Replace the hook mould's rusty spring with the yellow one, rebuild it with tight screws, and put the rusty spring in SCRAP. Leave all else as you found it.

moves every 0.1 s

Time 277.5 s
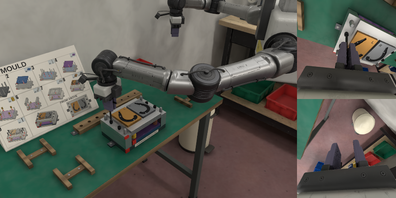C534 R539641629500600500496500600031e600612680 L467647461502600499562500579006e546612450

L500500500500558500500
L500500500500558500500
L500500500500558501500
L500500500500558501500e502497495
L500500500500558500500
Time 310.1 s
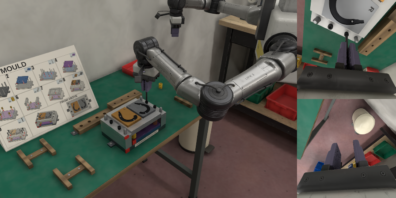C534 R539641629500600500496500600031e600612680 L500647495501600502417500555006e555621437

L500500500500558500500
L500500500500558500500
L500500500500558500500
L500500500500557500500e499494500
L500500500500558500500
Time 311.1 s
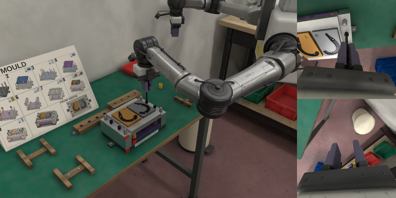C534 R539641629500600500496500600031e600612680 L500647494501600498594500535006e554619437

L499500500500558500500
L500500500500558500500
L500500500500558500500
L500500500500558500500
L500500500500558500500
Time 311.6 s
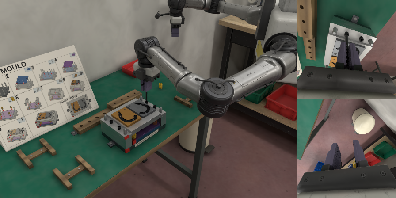C534 R539641629500600500496500600031e600612680 L500647494499600498573500432006e555618436

L500500500500558500500e502497497
L500500500500558500500
L500500501500558500500
L500500501500555500500
L500500500500544500500
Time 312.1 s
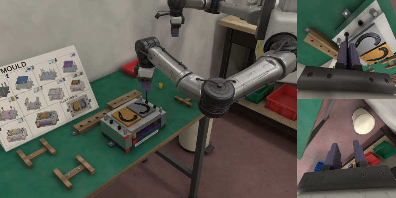C534 R539641629500600500496500600031e600612680 L500647495498600500477499403006e555617436

L500500500500530500500e501496498
L500500500501516500500
L500501500
L500502500
L500503500
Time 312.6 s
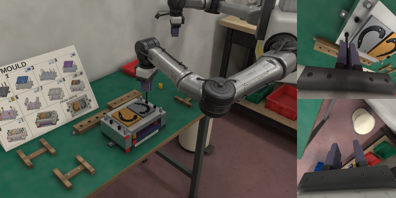C534 R539641629500600500496500600031e600612680 L500648495498600501458500409006e556616435

L500504500
L500504500
L500503500
hold
hold
L499500500500487500500
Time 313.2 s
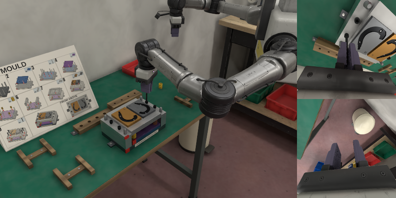C534 R539641629500600500496500600031e600612680 L500649494498600501458500409006e556617435

L499500500500471500500
L500500500499457500500
L500500500499448501500
L500500500500445501500
L500500499500444500500e499499501
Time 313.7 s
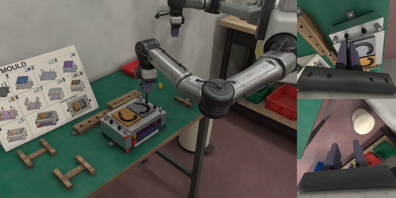C534 R539641629500600500496500600031e600612680 L500649494498600499537500407006e555618436

L499500500500443500500
L500500500500442500500
L500500500500443500500
L500500500500443500500
L500500500500443500500
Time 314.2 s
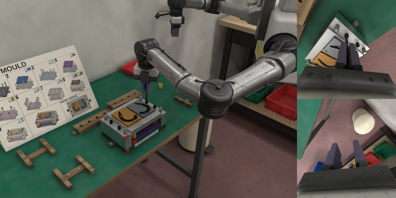C534 R539641629500600500496500600031e600612680 L500649494500600498599500489006e555619437

L500500500500443500500e500499500
L500500500500443500500
L500500500500443500500
L500500500500444500500
L500500500500443500500
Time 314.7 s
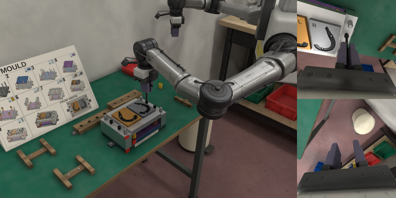C534 R539641629500600500496500600031e600612680 L500649494502600499557500582006e555620437

L500500500500443500500
L500500500500443500500e501501499
L500500500500443500500
L500500500500443500500
L500500500500443500500
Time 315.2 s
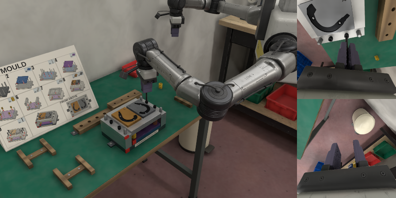C534 R539641629500600500496500600031e600612680 L500648494502600501454500589006e555622437

L500500500500443500500
L499500500500443500500e501501499
L499500500500443500500
L499500500500443500500
L499501500500446501500
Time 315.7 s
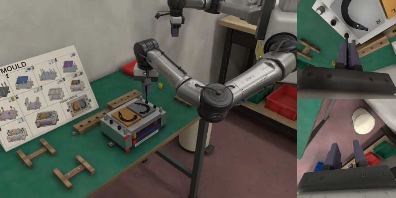C534 R539641629500600500496500600031e600612680 L500648494500600502400500501006e555623437

L500501500500456500500
L500500500500470500500e500500500
L500500500499485500500
hold
hold
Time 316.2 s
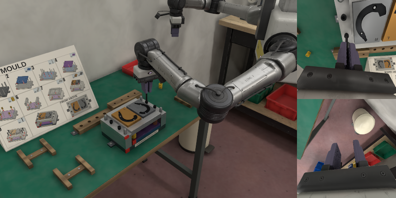C534 R539641629500600500496500600031e600612680 L500648494499600502411500455006e555624437

L500489500
L499479501500503500500
L497480507500515500500e494481504
L494488513500529500500e492483508
L492494517500539500500e490483512
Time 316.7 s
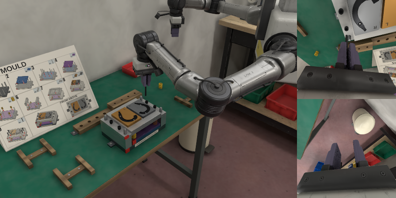C534 R539641629500600500496500600031e600612680 L499641497499600502403500476006e553618439

L492499520499544500500e490488514
L492499520499546501500e489494517
L492500520500546500500e490496517
L492499520500546500500
L492500520500546500500
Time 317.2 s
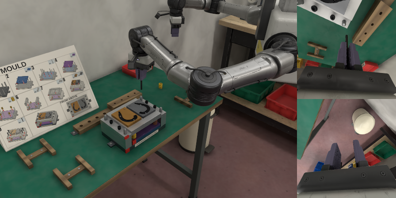C534 R539641629500600500496500600031e600612680 L494640508500600501418500558006e547614448

L492501520499546500500
L492500520500546500500
L492499520500546500500
L491500519500546500500
L491502519500545500500e492493520
